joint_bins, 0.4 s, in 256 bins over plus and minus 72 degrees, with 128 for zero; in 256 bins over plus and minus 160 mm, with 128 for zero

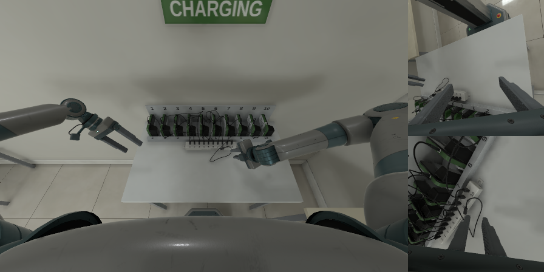R joints 74 47 -126 131 13 -57 -4, 470 -169 118, 44 26 -86, -75 -41 -51, 28. L joints 76 73 -100 105 117 -62 15, 457 353 219, -15 -55 -82, 0 83 -55, 110. Torso joints 912. Base. Head 0 56. Camera 126 1 805, 56 0 -83, 0 -100 0

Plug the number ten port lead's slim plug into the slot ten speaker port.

126 114 128 117 140 115 83 54 128 128 128 128 128 128 128 219 128 128 128 128 128 128
